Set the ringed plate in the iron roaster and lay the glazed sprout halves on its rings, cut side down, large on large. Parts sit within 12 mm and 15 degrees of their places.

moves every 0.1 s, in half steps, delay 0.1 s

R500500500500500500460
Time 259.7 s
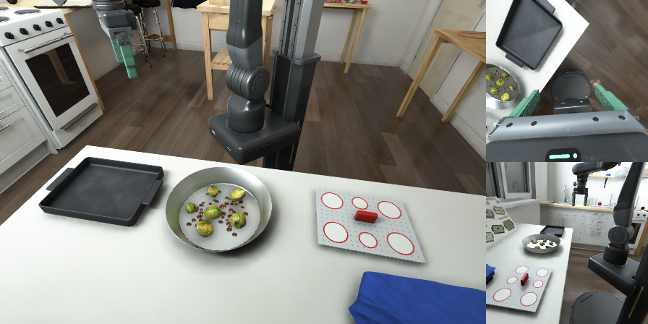C540 R430552405500600500445500584110e504470455

R506502498500500500460
R517504494500502500460
R541510483500506500500
R569516468500510500460
R595524457500514500463
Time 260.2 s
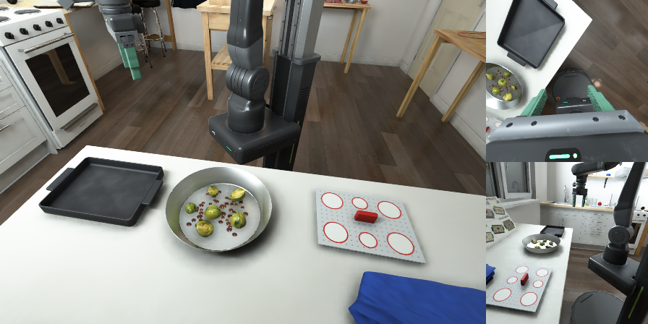C540 R436553402500600500448500585070e505470457

R608528452500518500500
R614530450497518499500
R615532447497518499500
R617532447499518498500
R617532447499518498500
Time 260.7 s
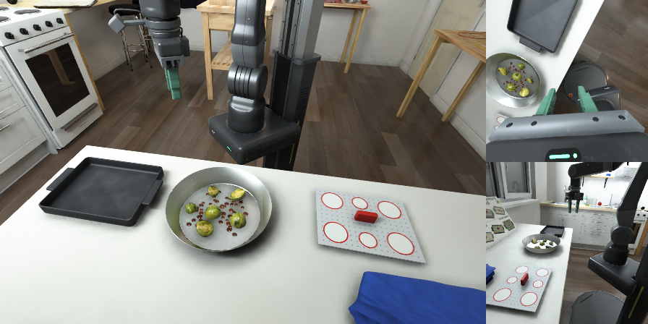C540 R465561389499600500462500593044e509470463

R617532447499518498500
R617532447499518498500
R614530445499518498500
R615530447499518498500
R616532445497518499500
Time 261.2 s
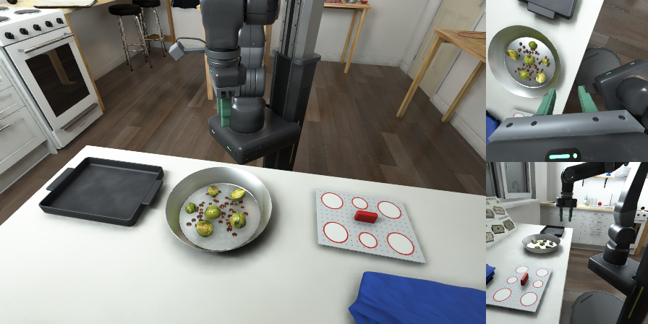C540 R498570373499600501480499598044e508470455

R617532447499516498500
R615532447499516496500
R614532445499516496500
R616530445499516498500
R616530445499516498500
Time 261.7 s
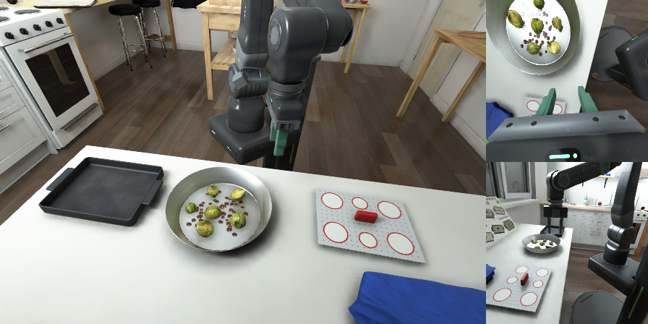C540 R526578360499600501493499600044e514472441

R615532447497516499500
R615532447499516498500
R615530447499518498500
R614530445499518498500
R609530449499516498500
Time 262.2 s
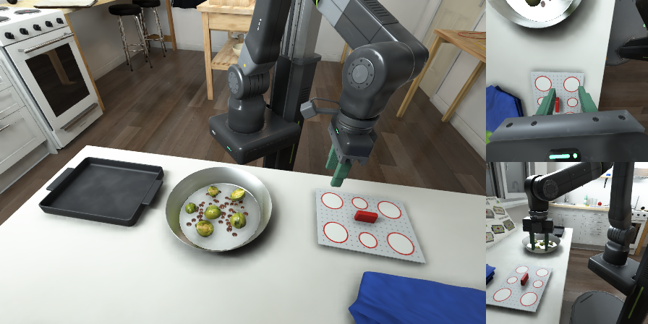C540 R557586346499600501509500600044e529479422

R600528453499514498500
R574520464499510498500
R545512477499506498500
R520506491
R507502495497502499500
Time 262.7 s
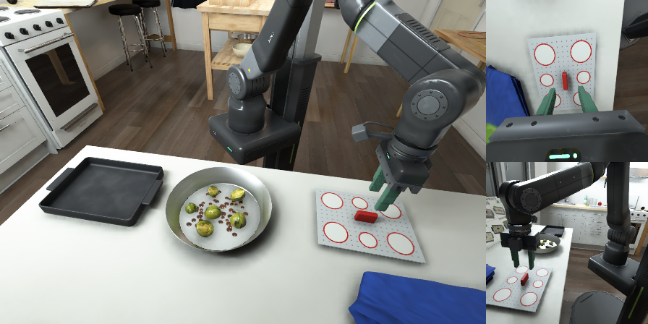C540 R577592336500600501518499598044e543488410

hold
R498498501
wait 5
R496498501
hold
hold
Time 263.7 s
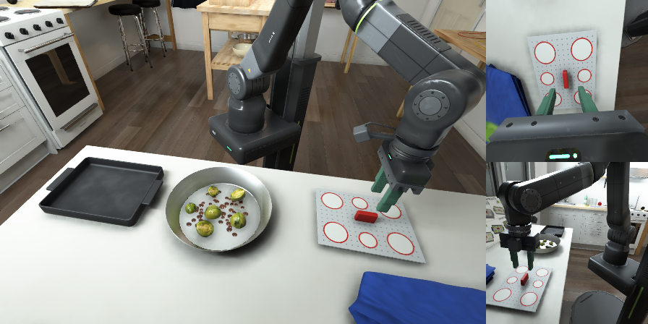C540 R577592336500600500519500598044e543489410

hold
R496506501
R494518500
R491536499
R491552499
R492556501
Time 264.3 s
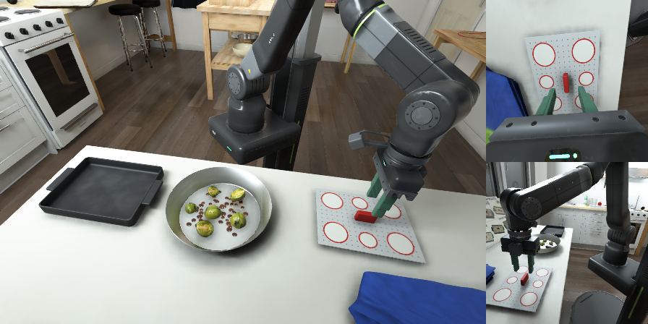C540 R576598336500600500518500598044e544490409

R494552500
R498534501
R498518501
R498506501
hold
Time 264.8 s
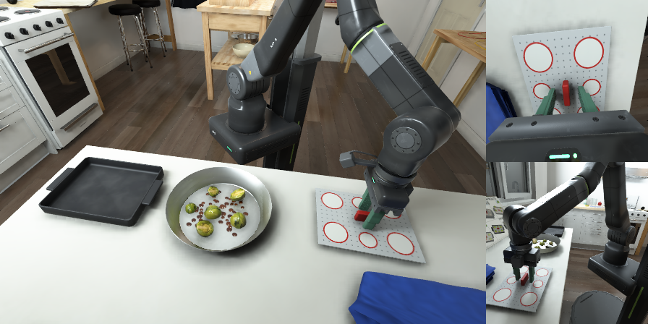C540 R575608336500600500519500598044e546493404

hold
R499498503500500500460
R499498503500500500460
R498498501500500500460
hold
R498500501500500500460
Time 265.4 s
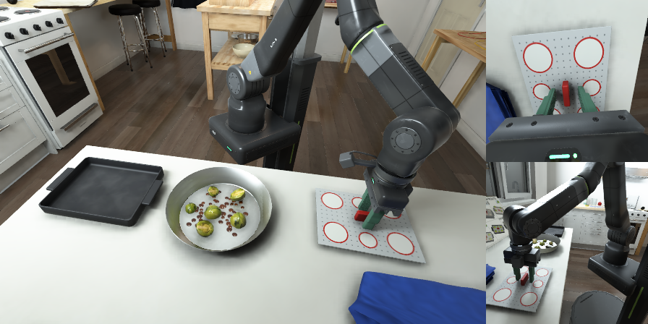C540 R575608336500600500519500598021e546493404

R498500501500500500479
hold
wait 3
R498488501
R496474501
R488442502
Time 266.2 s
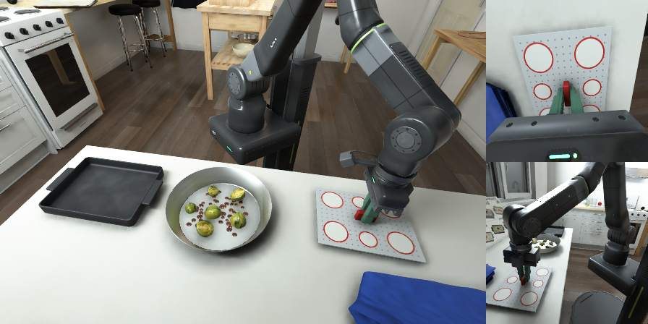C540 R575606336500600500519500598012e546493405

R474416505
R451404507
R429408509
R404426512
R388446515500498500500
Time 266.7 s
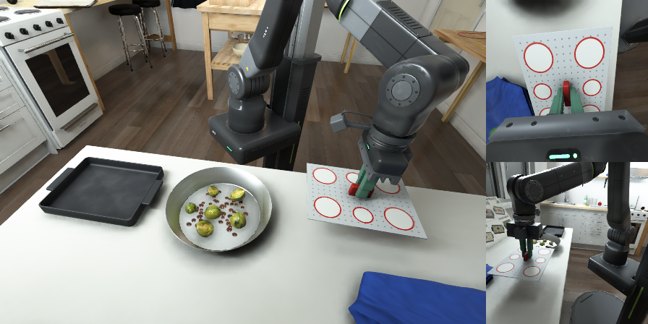C540 R563585337500600500518500598012e536485414

R378464517
R374474516
R371484515
R371490515
R370496518
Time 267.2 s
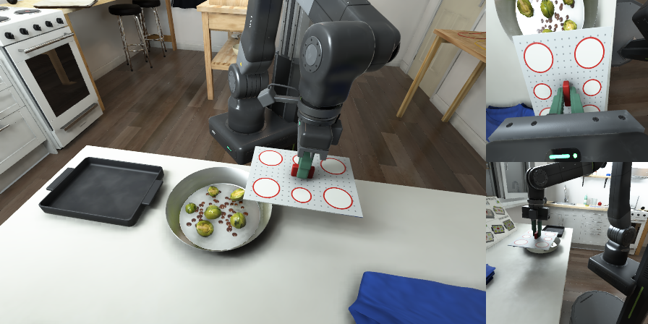C540 R531578341500600500518500598012e521477423

R370500518
R372504517
R372508517
R372510517501498502500
R369512516
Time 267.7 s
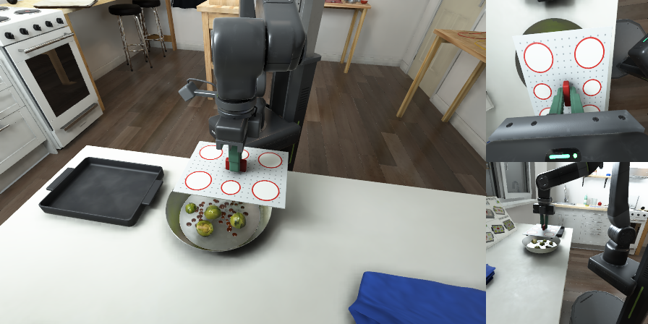C540 R497579346500600500517500598012e510475426

R371516515
R372518517
R372518517
R372522517
R374526516
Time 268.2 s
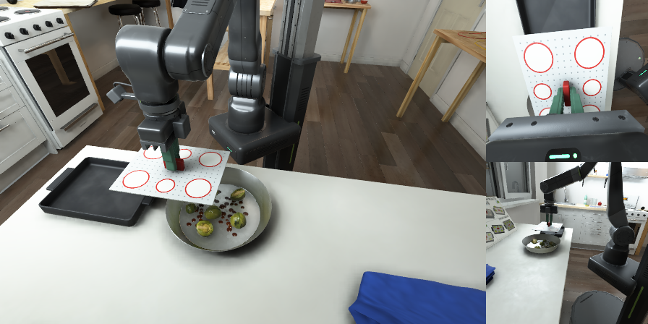C540 R463584350500600500517500599012e499477422

R374528516
R374532516
R378536517
R390540515500498500500
R409542512
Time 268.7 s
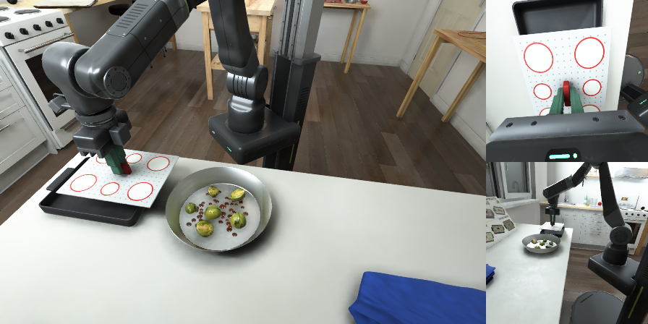C540 R430592355500600500517500599012e484483414

R439532507
R467518503
R486506503
hold
hold
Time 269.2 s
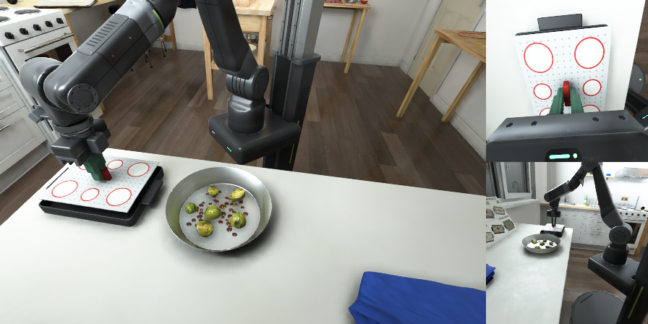C540 R418598356500600500516500599012e474488409

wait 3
R503498501
R505498502
hold
R501496502
hold
hold
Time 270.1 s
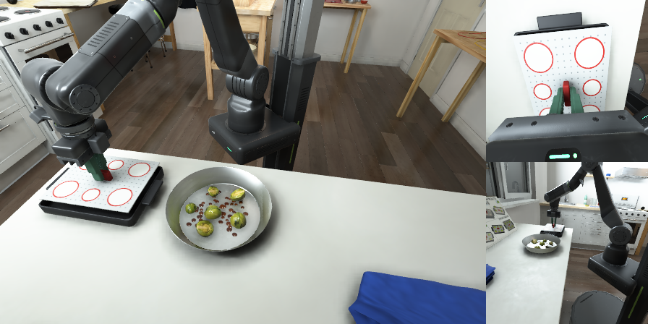C540 R419599356500600500516500599012e474488409

R501500502
R500504500
R498514501
R498522501
R498528501
R500526500
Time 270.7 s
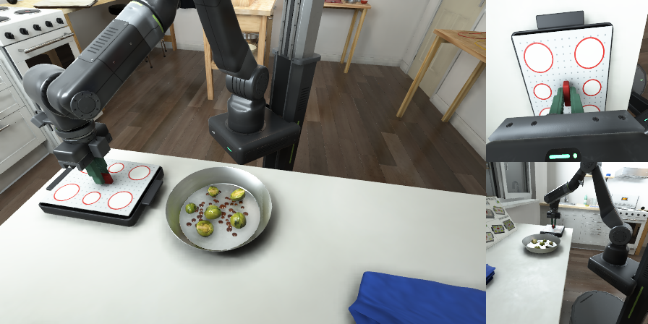C540 R418602356500600500516500599012e473490408

R501520502
R501512502
R501504502
R501502502500500500500
hold
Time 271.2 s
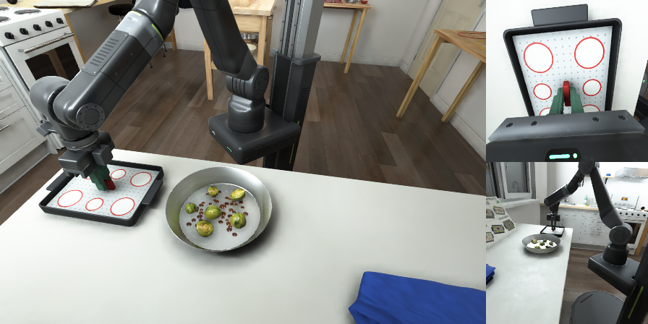C540 R418607356500600500516500599012e472491406

hold
R501498502
hold
hold
hold
R501496502
hold
hold
hold
R501498502500500500518
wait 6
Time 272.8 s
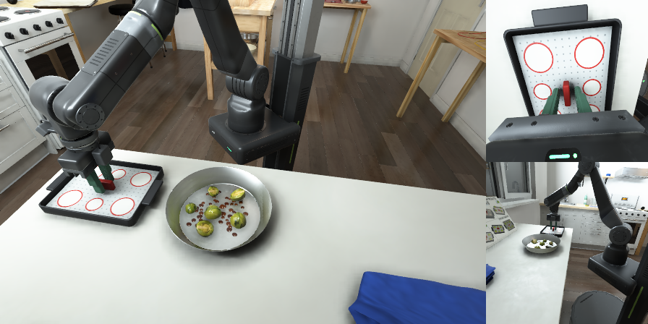C540 R418607356500600500516500599030e472491406

hold
R503492501500498500500
R509484501500494500500
R525464497498484501500
R546448492500472500518
R575450485500460500500
R598466481500454500500
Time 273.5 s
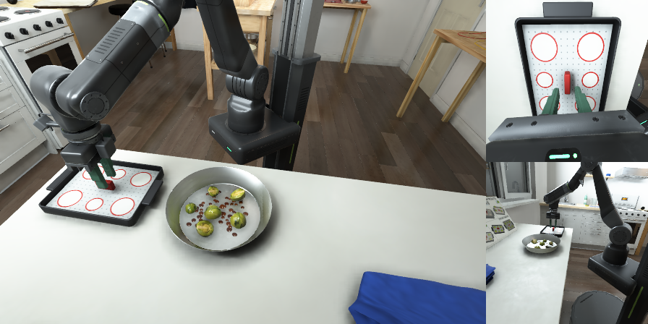C540 R423600354500600500504500600030e476488409

R613484478500454500500
R619498476500458500500
R621506475499460498500
R621510475499462498500
R621512475500462500500
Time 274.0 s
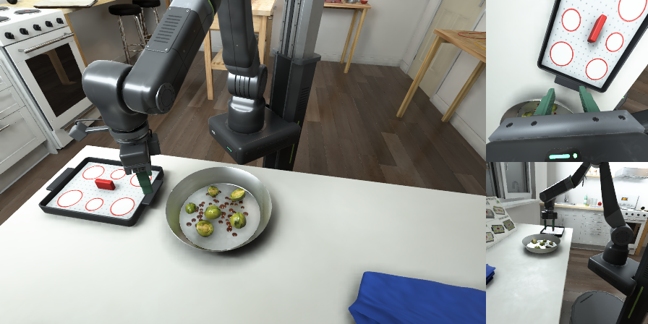C540 R453596348500600500464500593048e492483412

R619510476500462500500
R608508480499464498500
R591504482499470498500
R564502487499480498500
R536500493499488498500
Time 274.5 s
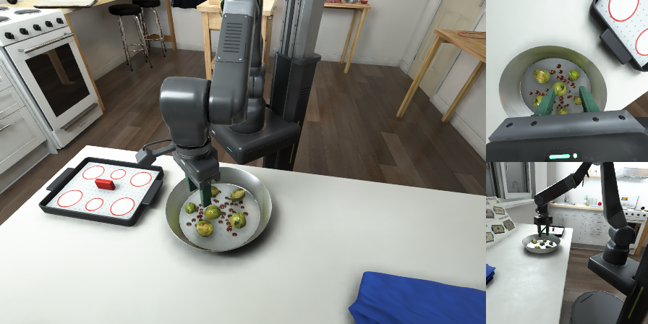C540 R482599341499600500436499577048e504482410

R513498500
R503498501
hold
R498500501500500500500
hold
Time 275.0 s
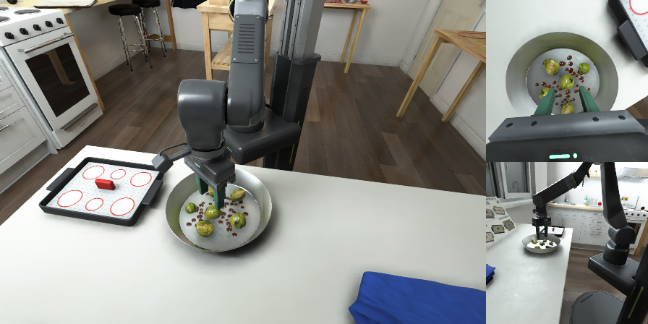C540 R487599340500600500432500573048e506482410

R501498502
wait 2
R499506503
R499514503
R498528501
R499538503
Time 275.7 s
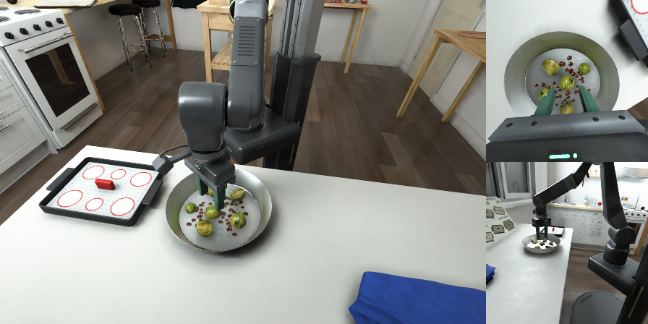C540 R487601340500600500432500573048e506483409

R501544502
R501538502
R501526502
R499514503
R499506503
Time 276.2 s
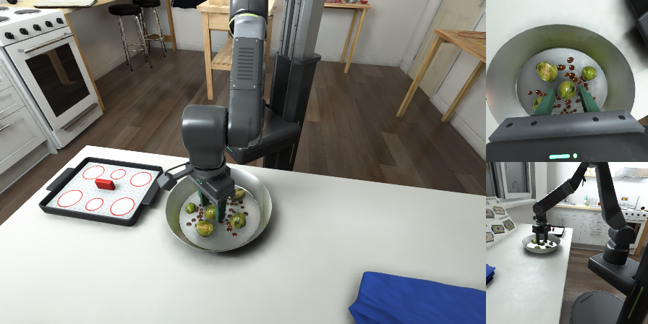C540 R487610340500600500432500573048e505486403

hold
hold
R501498502500500500460
R501498502500500500460
R501498502500500500460
hold
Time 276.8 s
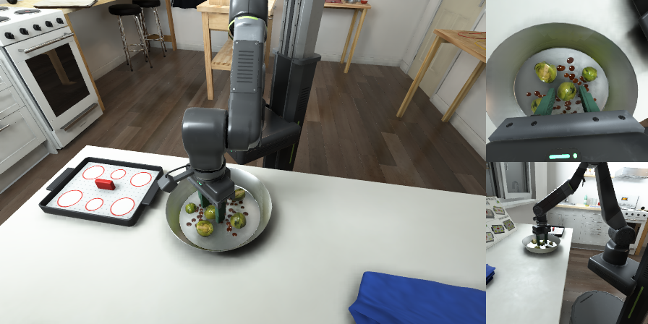C540 R487611340500600500432500573040e505486402

R498498501500500500490
R498498501500500500490
R501500502500500500490
R501500502500500500490
hold
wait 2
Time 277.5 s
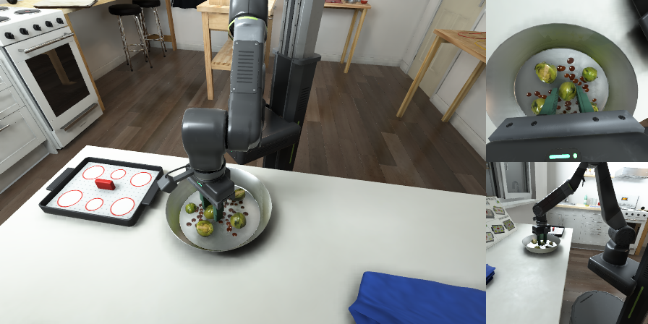C540 R487611340500600500432500573035e505486402

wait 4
R499498503
hold
R499500503
hold
hold
R499488503
R492474503
R478450504500502500500
R457432505500506500500
R426432508500508500500
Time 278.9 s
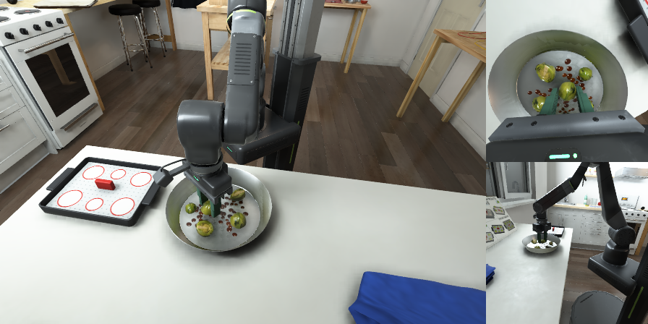C540 R484606340500600500432500574035e504484405

R399448509500508500500
R382468509500506500500
R374486510500506500500
R370498511501508502500
R370506511499508503500
